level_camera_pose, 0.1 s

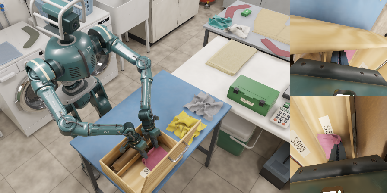R -45 1235 741, 37 90 -22, -66 42 62, 3. L 16 1237 812, 26 90 -34, 68 -42 -60, 4. Base. Camera 2084, -3 72 70, 100 4 0
R489809435537590478434542562003 L504809453526590466568458440004 B500500500

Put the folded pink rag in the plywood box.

R489809435537590478434542562018 L504809453526590466568458440009
